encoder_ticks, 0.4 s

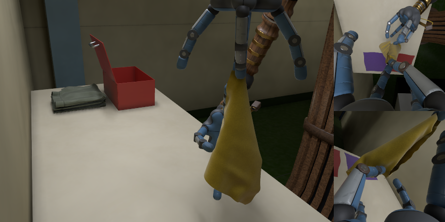R joints 89 27 -131 113 125 -4 -14, 586 92 233, 63 78 8, 78 -63 0, 37, tips 0 -29 179, 146 0 157, 0 29 179, -143 0 160. L joints 44 110 -91 114 108 -81 117, 601 133 444, -1 0 -100, -67 -74 0, 0, tips 0 9 182, 115 0 177, -7 -6 181, -116 0 177. Torso joints 454. Base. Camera 965 577 575, -39 -84 -38, -91 42 2
3062,2360,552,3336,3467,2002,1885,37,0,-29,179,146,0,157,0,29,179,-143,0,160,2544,3295,1011,3347,3274,1124,3380,0,0,9,182,115,0,177,-7,-6,181,-116,0,177,454,0,0,2048

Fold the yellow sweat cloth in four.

2997,2351,600,3318,3462,2019,1898,37,0,-28,179,146,0,157,0,29,179,-147,0,156,2544,3295,1011,3347,3274,1124,3380,0,0,-19,164,116,0,176,0,29,157,-115,0,177,454,0,0,2048
